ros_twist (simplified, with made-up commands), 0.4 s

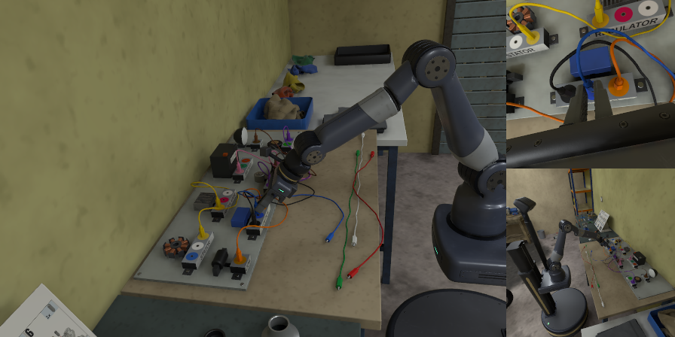R 654 166 60, 64 9 -77, 12 -99 -2, 12. Base. Camera 372 1089 684, 26 -85 -46, -96 -24 -11

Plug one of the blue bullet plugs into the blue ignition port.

twist: {linear: {x: 0.001, y: -0.002, z: -0.026}, angular: {x: 0.00, y: 0.00, z: 0.00}}
gripper: {position: 0.000}
cmd_vel: {linear: {x: 0.000, y: 0.000}, angular: {z: 0.000}}
